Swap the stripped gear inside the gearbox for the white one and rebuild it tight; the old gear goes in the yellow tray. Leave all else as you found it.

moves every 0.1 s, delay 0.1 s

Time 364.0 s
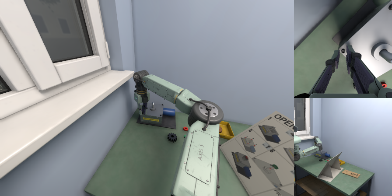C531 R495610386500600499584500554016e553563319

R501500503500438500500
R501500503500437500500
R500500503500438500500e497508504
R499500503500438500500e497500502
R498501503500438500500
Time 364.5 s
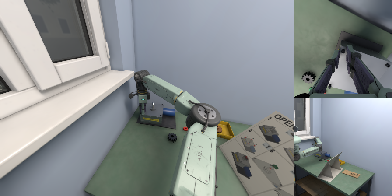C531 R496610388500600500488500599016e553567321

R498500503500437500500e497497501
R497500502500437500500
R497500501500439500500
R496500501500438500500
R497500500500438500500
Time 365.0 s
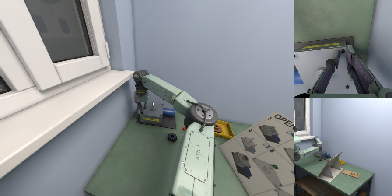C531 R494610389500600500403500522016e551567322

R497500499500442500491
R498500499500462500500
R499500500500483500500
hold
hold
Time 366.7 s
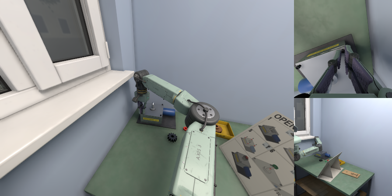C531 R495610389500600500423500564008e552566321

R501500497500558500500
R501500497500558500500
R500500497500558500500e501496498
R499500497499559500500
R499500497499558500500
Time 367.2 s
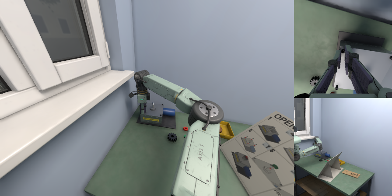C531 R496610388500600500517500599008e553562319

R498500497500558500500
R498500497500557500500
R497500498500559500500
R497500498500559500500
R497500499500558500500
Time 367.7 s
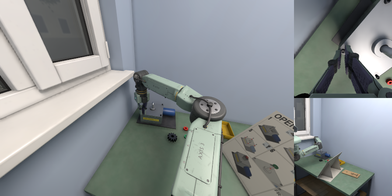C531 R495610386500600500594500535008e553558318

R496500500500558500500
R496500500500558500500
R497500501500558500500e497498501
R497500502500558500500e498503503
R498500502500559500500
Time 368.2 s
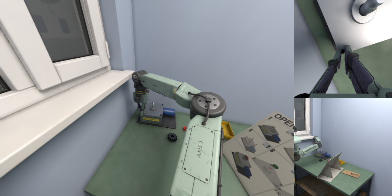C531 R493610387500600500577500436008e551553317

R498500503500558501500e496496501
R499500503500559501500e498502502
R499500503500555500508
R500500502500535500500
R500500501500516500500
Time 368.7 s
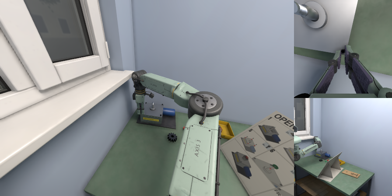C531 R492610388500600500496500400009e549553318

hold
R500501500
hold
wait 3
R500493500
R501486500500498500510
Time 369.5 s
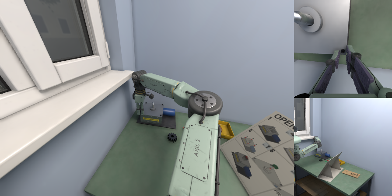C531 R492611388500600500482500402016e549552318

R503485499500487500500
R506490499500474500500
R509493499500461500500e508508499
R510494499500453500500
R511495498500448500500
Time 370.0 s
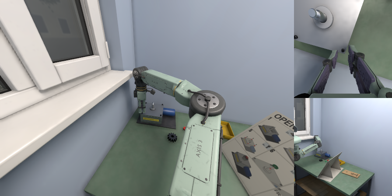C531 R495605388500600500516500401026e550552317

R512496498500445500500
R512497498500445500500
R512497498500446500500
R512497498500445500500
R513498498500445500500
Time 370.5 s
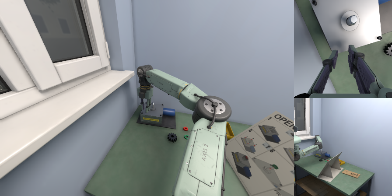C531 R501603387500600500590500456026e555557316

R513498498500446500500
R513498498500445500500
R512498498500445499500
R512499498500445499500
R512499498500446500500e507499494
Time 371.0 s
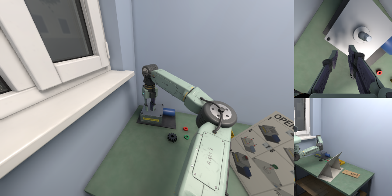C531 R507602386500600500586500551026e559560314

R513500497499444500500e507497493
R513500497500445500500
R512500498500446500500
R513501499500445500500e506498495
R513501498500445500500e506495494
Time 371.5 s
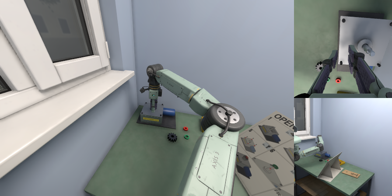C531 R514601384500600500506500600026e563561312

R513501498500445500500
R512502498500445500500
R512503498500445499500e506501495
R512503498500447500500e506496493
R511503498500447500500e506499494
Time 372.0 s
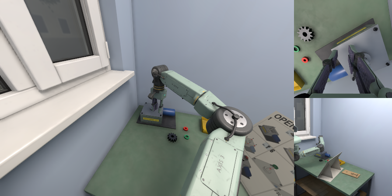C531 R520602383500600500420500560026e567562309

R510505499500452500500
R508507499500462500500
R506508499500474500500
R504505499500486500500
R501502500500495499500
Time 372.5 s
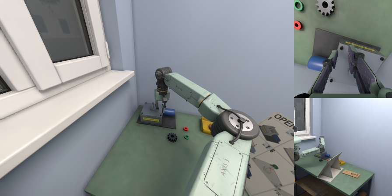C531 R525605383500600500401500489026e570564307

R500500500
R500500500500500500500
hold
R500501500500500500492
R500504500
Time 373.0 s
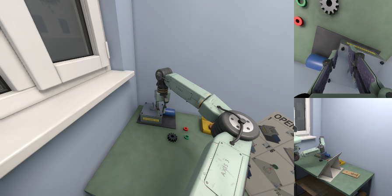C531 R525606383500600500401500484026e570564306

R500508500
R501510500
R501509499500500501500
hold
R500501500
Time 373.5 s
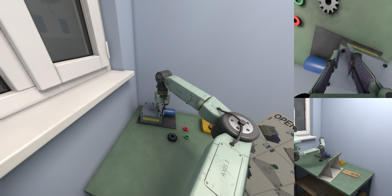C531 R526609383500600500401500484018e571566306

hold
R500501500499500500489
hold
hold
hold
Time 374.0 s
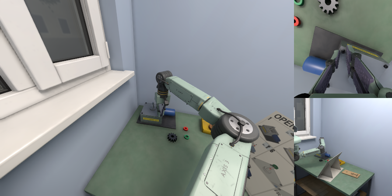C531 R526610382499600499401499484013e571566306

hold
hold
hold
hold
R501500500500525500500
R503500500500550500500
